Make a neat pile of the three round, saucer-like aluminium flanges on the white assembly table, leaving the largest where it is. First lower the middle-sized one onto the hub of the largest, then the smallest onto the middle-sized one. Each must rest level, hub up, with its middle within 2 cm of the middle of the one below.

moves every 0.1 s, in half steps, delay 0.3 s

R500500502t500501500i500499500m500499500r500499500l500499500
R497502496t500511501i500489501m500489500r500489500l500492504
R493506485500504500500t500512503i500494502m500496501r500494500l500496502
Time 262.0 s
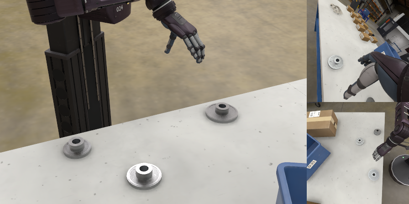C532 R519618500500600500590500456081t513490603i518589604m503590605r489590602l476588586e433581495

R484514462500508500500t500507501i500494501m500496500r500496500
R476524440500510500500t500503500i500497500m500496500r500496500l500497502
R468532421500514500500t500500499i500498499m500497499
R461536410498518500500t500500499i500499499m500496500
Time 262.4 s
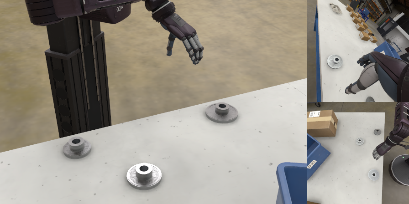C532 R519618498500600500589500454071t513499605i518582606m503584606r489582602l476583588e432581495

R460538404498520500500t500513501i500494501m500496500
R460538402498522500500t501530497i500485500m500491499
R460538402500522500500t500498500i500501500m500499500
R460540402500524500500t500488499m500502500
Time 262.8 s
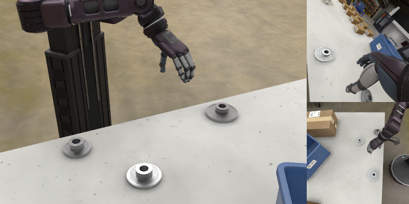C532 R512625482500600500584500446066t513501605i518579605m503579605r490579602l476580590e426586495

R460540402498524500500
R460540402498524500500
R460542404498524498500
R463546406498522498500
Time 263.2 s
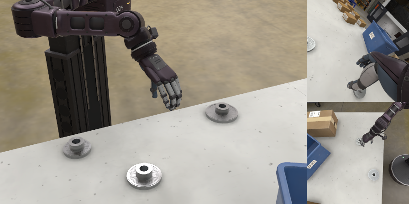C532 R503634460500600501573500432062t513503605i518578606m503577605r490578602l476579590e422590496

R466552415498520500500e525500495
R471556428498516500500e532498496
R482552453498512500500
R491540477498508498500
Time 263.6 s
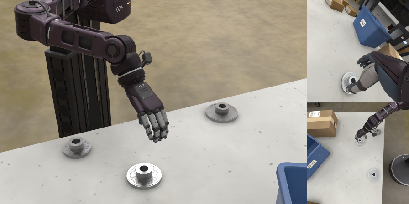C532 R496643441500600500563500422065t513501604i518578606m503578605r490578602l476579590e424591495

R499526496
R501514504500502500500
hold
hold
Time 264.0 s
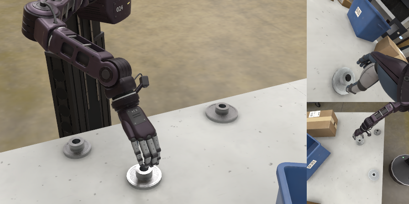C532 R493651434501600500558500418065t513501604i518578606m503578605r490578602l476579590e428591494

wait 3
R501496504
hold
hold
R501498504
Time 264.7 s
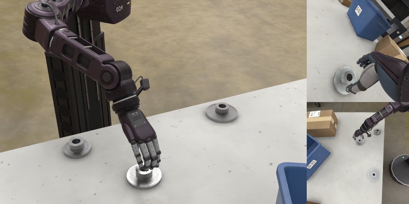C532 R493652434500600500557500418065t513501604i518578606m503578605r490578602l476579590e428591494

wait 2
R498508502t500505500i500497500m500495500r500495500l501497501
R498520502
R498536502t500505500i500497500m500495500r500495500l500496501
R498544500t500505500i500497500m500495500r500495500l500492501
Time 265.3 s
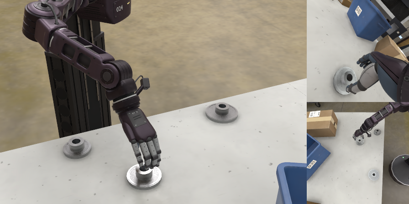C532 R493652435500600500557500418063t513501604i518578606m503577605r490577602l476579590e428591494

R498540500t500505500i500497500m500495500r500495500
R498528502t500504500i500497500m500495500r500495500l500494500
R501520504t500504500i500496500m500495500r500495500l500495500
R501516504t500504500m500495500r500495500l500495500
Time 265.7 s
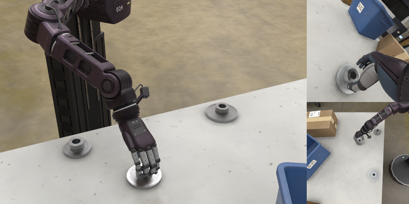C532 R493660434500600500557500418051t513508605i518574606m503570605r490570602l477570592e430593494

Rt500504500i500496500m500495500r500495500l500495500
Rt500504500i500496500m500495500r500495500l500495500
Rt500504500i500496500m500495500r500495500l500495500
Rt500504500i500495500m500495500r500495500l500495500
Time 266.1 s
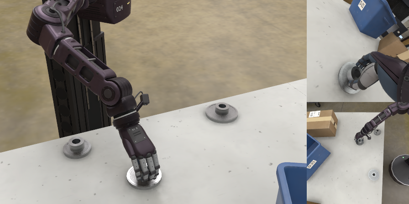C532 R493664434500600500557500418041t513513605i518570606m503564605r490564602l477564592e431594494

Rt500499500i500495500m500500499r500495500l500495500
Ri500494500r500495500l500495500
Ri500494500r500494500l500495500
Rt500502499i500498499r500499500l500501500
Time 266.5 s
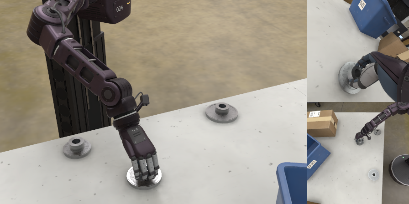C532 R493664434500600500557500418036t513514605i518565606m503561606r490559602l477559592e431594494

Rt500508499i500497499m500499500
Rt500509499r500502500
hold
Ri500496499m500498500
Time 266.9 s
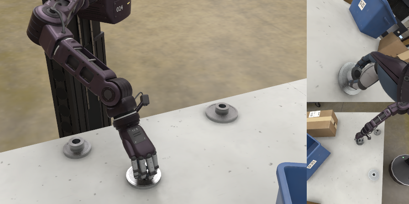C532 R493664434500600500557500418036t513513604i518561605m503562605r490555602l477555592e431594494

Rt500508499i500495499
Rt501509499i500494499m500497500
hold
Rt501511498i499493499m500496499r500499500
Rr500498500l500499500
hold
Rt500512498i500493499m500496499r500497499
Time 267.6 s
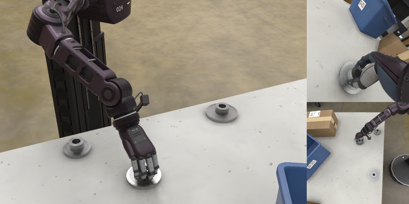C532 R493664434500600500557500418033t513515604i518561605m503561605r490556603l477557592e431594494

R498490502r500498499
R501478504
R503454505t500513498i499492499
R509432513t500515497i499492498m501495499
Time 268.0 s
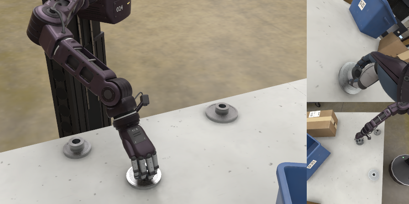C532 R493663434500600500557500418033t513516604i518561605m503561605r489555602l476556592e431594494

R525420534
R544422558
R563440579
R573462589
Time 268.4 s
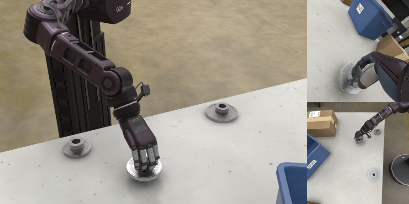C532 R494655435500600500557500418032t513516604i518560606m503561605r489555602l476556592e429593494

R578480594e538484494
R578490594500500500500e546480495
R576494595
R577496597
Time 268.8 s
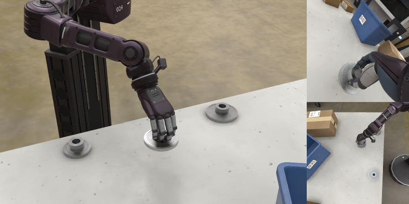C532 R508645452500600500557500418032t513516604i518560605m504561605r489555602l476556592e431589494

R577496597
R576496595
R578494594500500500500e583482508
R576496595e588482513
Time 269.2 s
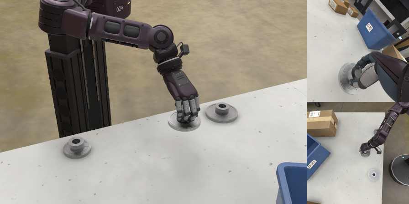C532 R521644468500600500557500418032t513516604i518560605m504561605r489555602l476556592e439586493

R576496595e591484518
R574502593
R571510588
R560520576
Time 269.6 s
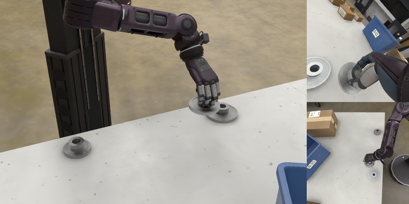C532 R536644486500600499557500418032t513516604i518560605m504561605r489555602l476556592e455583495

R539526551
R515528523
R501518506
R498508502
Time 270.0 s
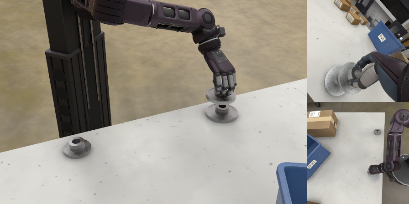C532 R550648502500600500557500418032t513516604i518560605m504561605r489555602l476556592e474584500

hold
hold
hold
Rm500494498
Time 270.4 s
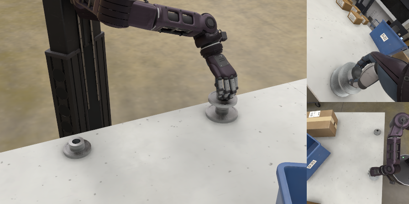C532 R550651503500600500557500418032t513516604i518560605m504561605r489555602l476556592e475585501

hold
hold
hold
R496496503
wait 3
R501506504
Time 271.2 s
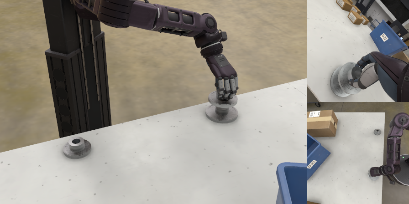C532 R550651503500600500557500418032t513516604i518560605m503560605r489555602l476556592e475585501

R501514504
R501518504
R501516504
R501512504
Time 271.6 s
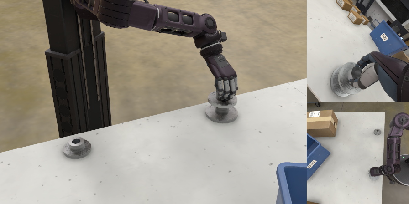C532 R550652503500600500557500418032t513516604i518560605m503560605r489555602l476556592e476586501

R499508504t499514497
R498504502
hold
hold
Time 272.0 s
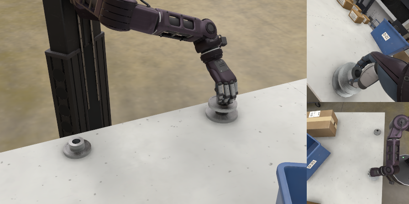C532 R551655503500600500557500418032t513516604i518560605m503560605r489555602l476556592e476588501

hold
R499500504t500507499i500497500m500497499r500499500
Rt501500500i500500501m500499500r500499500
Rt500498500i500502500m500502500r500502500l500502500
R498498502t500496500i500504500m500504500r500505500l500505500
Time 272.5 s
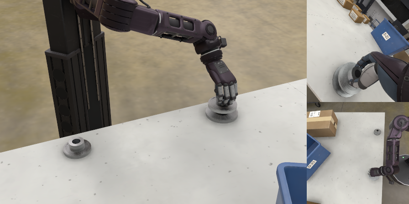C532 R551656503500600500557500418032t512515604i518560605m503560605r489555602l476556592e476588501

R498484502t500491500i500511499m500511500r500512500l499515500
R496466501t500485500i500517500m500516500r500519500l499519499
R476446495t500489500i500513500l500514499
R452436483t500495500r500512499l502507499
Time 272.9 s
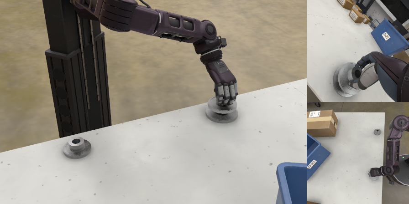C532 R551656503500600500557500418037t513513604i518562606m503562605r489557602l476558592e477588501

R421444471l502503499
R401462463l501502499e392482471
R387484458l500502499
R385494458
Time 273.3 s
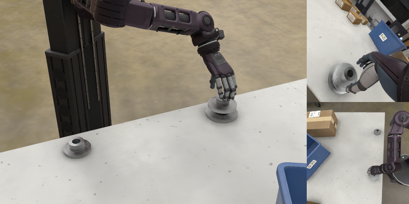C532 R545646501500600500557499418065t513500605i518578606m503578605r489577602l477577591e466583497

R385498456
R385500458
R385500458
R385500458
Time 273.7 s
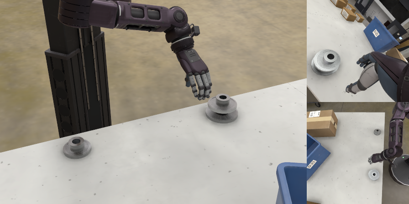C532 R523643492501600500557499418065t513500605i518578606m503578605r489579602l477577591e442584493

R387500456
R385502456
R387502456
R387502458e397556564
